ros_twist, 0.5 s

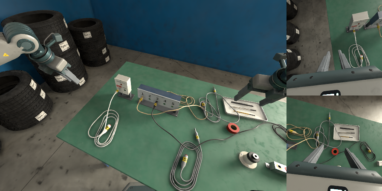R 478 -499 215, 29 -16 -94, -36 -93 5, 90. L 609 336 245, 33 -9 -94, -43 -90 -7, 34. Base. Camera 133 -3 653, 66 -2 -75, -3 -100 0

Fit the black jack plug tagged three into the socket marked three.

finished: true
